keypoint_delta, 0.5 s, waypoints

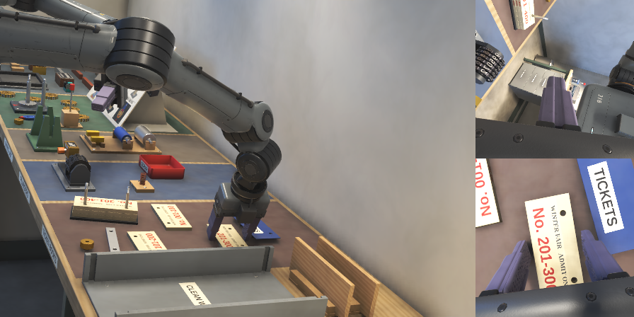R 68 559 1383, -14 90 41, 95 0 32, 66. L -259 390 1615, -18 34 -92, -7 -94 -33, 0. Base. Camera 577, 4 28 96, 99 -15 0

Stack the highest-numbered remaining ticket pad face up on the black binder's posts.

R500500500520500507480500493 B500500500
